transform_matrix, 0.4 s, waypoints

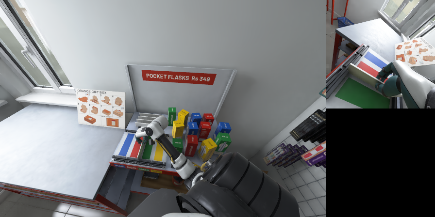R 447 -210 49, 5 4 -100, 77 63 7, 6, tips 15 36 124, 23 57 126, 5 58 125, -10 43 56, -22 41 51. Base. Head -40 40. Camera 58 -58 675, 58 -49 -65, -64 -77 0
matrix: -0.631 0.774 0.054 0.447 0.776 0.629 0.044 -0.210 0.000 0.070 -0.998 0.049; gripper: 0.006; thumb: 0.015 0.036 0.124; index: 0.023 0.057 0.126; middle: 0.005 0.058 0.125; ring: -0.010 0.043 0.056; little: -0.022 0.041 0.051
base: 0.000 0.000 0.000
head: -0.697 0.701

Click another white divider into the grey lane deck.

matrix: -0.617 0.785 0.054 0.446 0.787 0.615 0.045 -0.210 0.002 0.070 -0.998 0.055; gripper: 0.013; thumb: 0.015 0.032 0.124; index: 0.023 0.062 0.126; middle: 0.006 0.061 0.125; ring: -0.010 0.041 0.064; little: -0.021 0.039 0.057
head: -0.695 0.701
